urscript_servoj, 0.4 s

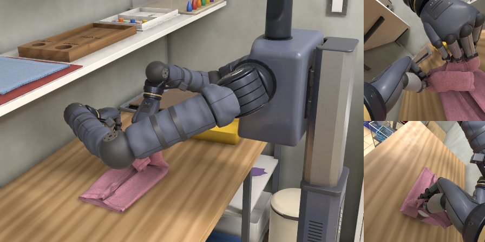R joints 58 13 -63 103 66 -88 -10, 419 62 135, -2 -19 -98, 4 98 -19, 0, tips 13 35 125, 25 46 124, 3 51 125, -12 47 121, -28 49 109. L joints 62 37 -69 78 126 -59 -74, 554 59 136, -1 -44 -90, 4 90 -44, 1, tips 13 -34 125, 17 -49 125, 3 -50 126, -13 -47 122, -28 -49 109. Torso joints 721. Base. Camera -294 1288 798, 41 -83 -39, -90 -44 -2
servoj([1.0047, 0.2238, -1.1015, 1.8031, 1.1554, -1.5280, -0.1724]) # right
rq_move(255) # right
set_thumb([0.013, 0.035, 0.125]) # right
set_index([0.025, 0.046, 0.124]) # right
set_middle([0.003, 0.051, 0.125]) # right
set_ring([-0.012, 0.047, 0.121]) # right
set_little([-0.028, 0.049, 0.109]) # right
servoj([1.0852, 0.6464, -1.2000, 1.3593, 2.2071, -1.0268, -1.2880]) # left
rq_move(253) # left
set_thumb([0.013, -0.034, 0.125]) # left
set_index([0.017, -0.049, 0.125]) # left
set_middle([0.003, -0.050, 0.126]) # left
set_ring([-0.013, -0.047, 0.122]) # left
set_little([-0.028, -0.049, 0.109]) # left
set_torso([0.721])
set_base([0.000, 0.000, 0.0000])

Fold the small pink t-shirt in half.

servoj([1.0273, 0.1045, -1.1491, 1.6905, 1.1094, -1.5190, -0.1528]) # right
rq_move(254) # right
set_thumb([0.017, 0.061, 0.115]) # right
set_index([0.019, 0.036, 0.120]) # right
set_middle([0.004, 0.044, 0.122]) # right
set_little([-0.028, 0.050, 0.109]) # right
servoj([1.0288, 0.7035, -1.1462, 1.3095, 2.2934, -1.1002, -1.4137]) # left
rq_move(255) # left
set_thumb([0.018, -0.060, 0.115]) # left
set_index([0.019, -0.035, 0.119]) # left
set_middle([0.004, -0.043, 0.122]) # left
set_little([-0.028, -0.050, 0.109]) # left
set_base([0.000, 0.000, -0.0001])
